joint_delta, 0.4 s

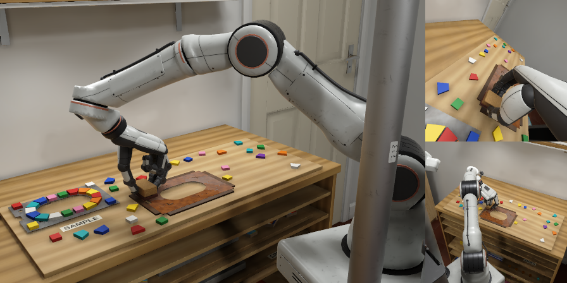R joints -51 44 70 -64 107 97, 543 396 45, 1 0 -100, 30 -95 1, 34, tips 22 40 176, 34 95 178, 9 95 177, -15 61 80, -31 59 73. Torso joints 447. Base. Camera -537 607 550, 88 -34 -33, -36 -93 -1

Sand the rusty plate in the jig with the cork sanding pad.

R461400669549437592485t502528492i498484496m499486495r500501500l501500500 B500500500
